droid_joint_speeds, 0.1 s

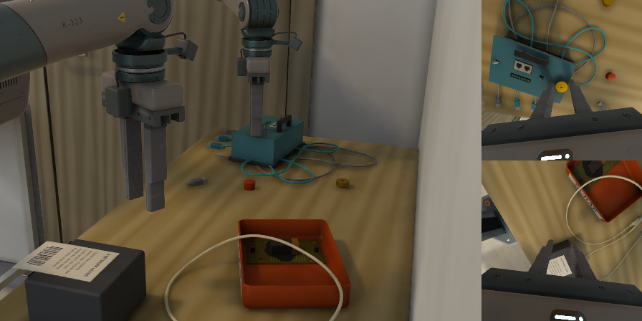R joints 92 40 -82 111 95 -98 8, 561 -186 142, -1 0 -100, 89 -46 -1, 42. L joints 110 61 -115 114 96 -79 73, 534 364 87, 0 0 -100, 38 -92 0, 35. Torso joints 682. Base. Camera 944 -843 466, -32 88 -34, 94 35 2

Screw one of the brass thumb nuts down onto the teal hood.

[0.01, 0.00, 0.00, 0.00, 0.01, 0.00, 0.00, 0.68, 0.12, -0.04, -0.15, -0.01, 0.05, 0.06, 1.96, 0.72, -0.004, 0.000, 0.000, 0.00]
